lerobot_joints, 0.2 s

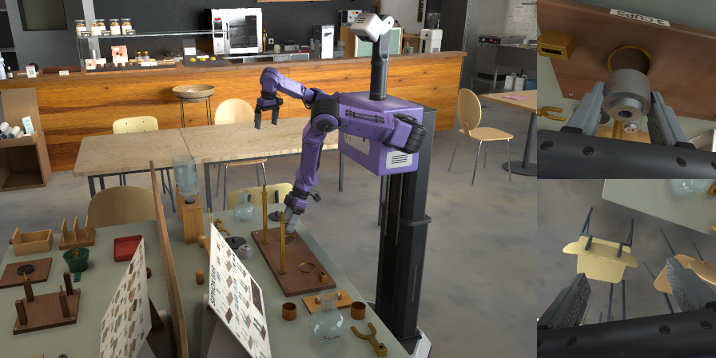R joints 143 98 62 127 29 150 -150, 360 -422 390, 7 -13 -99, 89 45 0, 94. L joints 111 -10 39 109 -101 -50 142, 406 -13 89, 39 -1 -92, 2 100 0, 53. Torso joints 823. Base. Camera 959 1554 917, -27 -89 -36, -95 30 -2
{"right_j1.pos": 142.6, "right_j2.pos": 97.5, "right_j3.pos": 61.9, "right_j4.pos": 126.8, "right_j5.pos": 28.8, "right_j6.pos": 150.2, "right_j7.pos": -149.5, "right_grip.pos": 100, "left_j1.pos": 111.2, "left_j2.pos": -10.2, "left_j3.pos": 38.9, "left_j4.pos": 108.8, "left_j5.pos": -100.8, "left_j6.pos": -50.2, "left_j7.pos": 142.4, "left_grip.pos": 56, "t1.pos": 823.2, "forward.pos": 0.0, "left.pos": 0.0, "turn_left.pos": 0.0}

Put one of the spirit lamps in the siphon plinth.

{"right_j1.pos": 142.6, "right_j2.pos": 97.4, "right_j3.pos": 61.9, "right_j4.pos": 126.8, "right_j5.pos": 28.9, "right_j6.pos": 150.2, "right_j7.pos": -149.4, "right_grip.pos": 100, "left_j1.pos": 105.0, "left_j2.pos": -9.4, "left_j3.pos": 38.1, "left_j4.pos": 105.4, "left_j5.pos": -104.6, "left_j6.pos": -52.3, "left_j7.pos": 143.4, "left_grip.pos": 45, "t1.pos": 823.2, "forward.pos": 0.0, "left.pos": 0.0, "turn_left.pos": 0.0}
